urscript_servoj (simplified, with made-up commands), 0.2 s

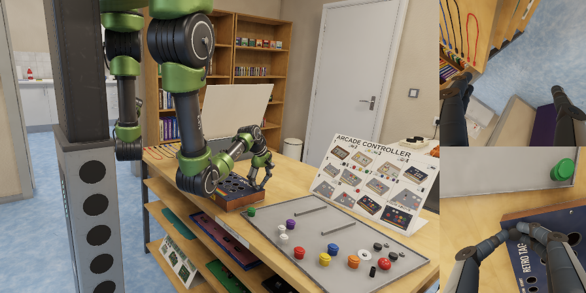R joints -24 6 101 -20 -72 -149, 528 -59 874, -1 0 -100, -99 11 1, 13, tips 0 -15 143, 12 15 145, -12 17 146. L joints 69 -9 126 -30 -114 -46, 166 595 941, 16 53 -83, -85 -36 -39, 126, tips 0 75 145, 12 -74 147, -12 -74 147. Torso joints 665. Base. Camera -236 -837 1366, 55 78 -29, 82 -57 4
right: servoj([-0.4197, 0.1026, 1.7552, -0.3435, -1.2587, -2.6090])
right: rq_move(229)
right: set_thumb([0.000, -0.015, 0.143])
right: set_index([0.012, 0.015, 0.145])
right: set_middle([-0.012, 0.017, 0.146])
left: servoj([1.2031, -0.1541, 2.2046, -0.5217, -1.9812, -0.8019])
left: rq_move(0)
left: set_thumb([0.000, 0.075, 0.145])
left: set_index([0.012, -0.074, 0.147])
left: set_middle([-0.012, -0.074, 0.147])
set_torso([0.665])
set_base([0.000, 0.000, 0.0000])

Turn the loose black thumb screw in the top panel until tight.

right: servoj([-0.4816, 0.1791, 1.6579, -0.6371, -1.5434, -2.0280])
right: rq_move(255)
right: set_thumb([0.000, -0.002, 0.138])
right: set_index([0.012, 0.005, 0.142])
right: set_middle([-0.012, 0.004, 0.142])
set_base([0.000, 0.000, 0.0002])
